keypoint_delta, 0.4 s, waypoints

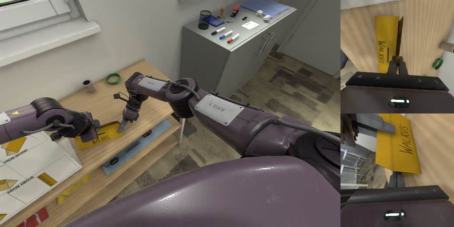R -245 622 317, -50 57 -65, -30 59 75, 1. L -341 575 300, -17 90 40, -34 -43 83, 7. Base. Camera 650, 0 83 56, 100 0 0

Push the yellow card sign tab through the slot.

R500501500499504504502499498 L500500500502502496499498504 B500500500
